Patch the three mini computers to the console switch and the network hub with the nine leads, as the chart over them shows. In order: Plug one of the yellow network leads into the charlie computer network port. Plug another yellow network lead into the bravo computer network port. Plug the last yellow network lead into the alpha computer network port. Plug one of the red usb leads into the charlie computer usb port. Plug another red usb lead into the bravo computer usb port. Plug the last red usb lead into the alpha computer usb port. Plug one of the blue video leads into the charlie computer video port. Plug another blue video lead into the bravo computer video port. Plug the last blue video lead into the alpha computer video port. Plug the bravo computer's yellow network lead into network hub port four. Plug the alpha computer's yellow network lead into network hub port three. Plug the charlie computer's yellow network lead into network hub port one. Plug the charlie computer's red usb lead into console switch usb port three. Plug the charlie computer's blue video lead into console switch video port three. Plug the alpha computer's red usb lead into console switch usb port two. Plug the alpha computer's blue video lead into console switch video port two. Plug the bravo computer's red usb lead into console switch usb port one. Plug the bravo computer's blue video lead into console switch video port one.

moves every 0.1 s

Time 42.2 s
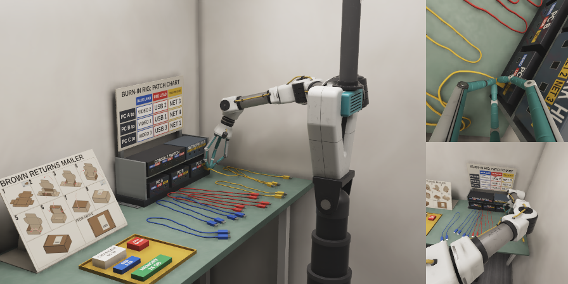C514 R496679846462593496418469547007t500491701i511500700m492496699e592585794

R491501506
R490501506
Ri494509500m505497498
Ri490515500m505495498
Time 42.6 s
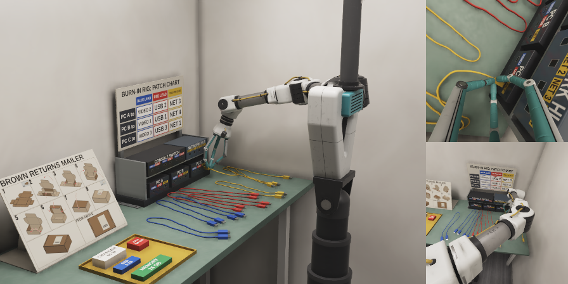C514 R495679847463593495417470547010t500488702i512498699m493494698e589586793

R494503503i489516499m505494497
R497502500i486513498
R499502499i482508496m504496498
R500502499i479501494
